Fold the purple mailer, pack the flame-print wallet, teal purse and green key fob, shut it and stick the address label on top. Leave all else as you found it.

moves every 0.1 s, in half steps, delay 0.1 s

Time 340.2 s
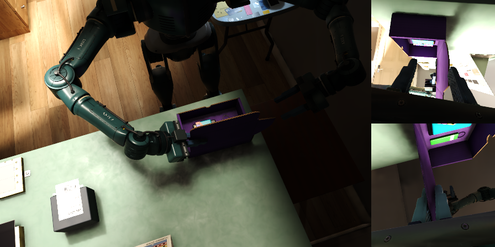C567 R504697320583549525471500596009e401669355 L562700343421556476522489403054e610679430

L514494438512472517500
L509496416507482509500
L506496404503490504500
L502498435
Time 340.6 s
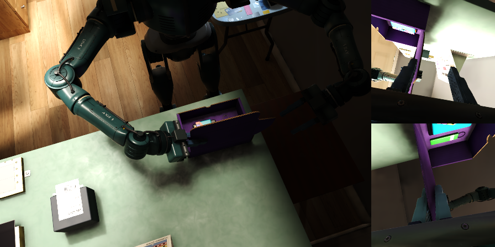C567 R504697321583550525471500596009e401669355 L565699328420550466540501408054e607680424

L501498476
hold
hold
L479502491500504498500
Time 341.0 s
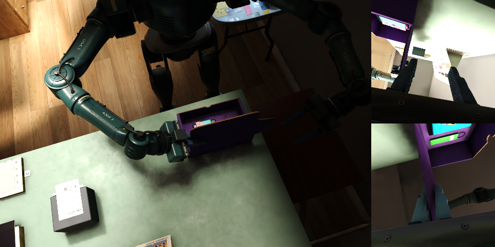C567 R504697321583550525471500596009e401669355 L566698323421550465540500409054e603679416

L457502483500508500503
L451502496500512500500
L458502518500514500505
L464502537500514500500
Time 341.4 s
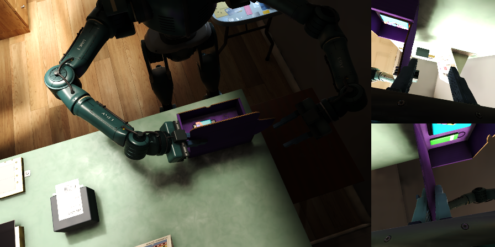C567 R504697320583549525471500596009e401669355 L558699321419550470534500406054e600680412

L467502545500514500506
L463502543500512500500
L452502536500510500500
L444502521
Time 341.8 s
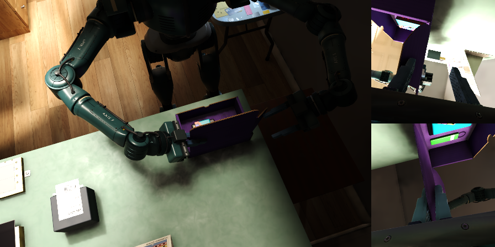C567 R503697321583550526470500595009e401669355 L551699330416550477526500403059e603681416

L441504508500502500489
L443504495e490498485
L444500485500500500478e485492478
L447498483
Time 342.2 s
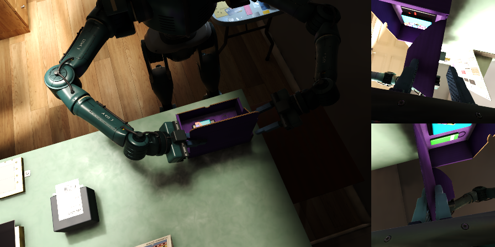C567 R503697320583550525471500596009e401669355 L539699331416550479524500403045e602681416

L455500482500498500460
L464500485
L472498487
L485498492
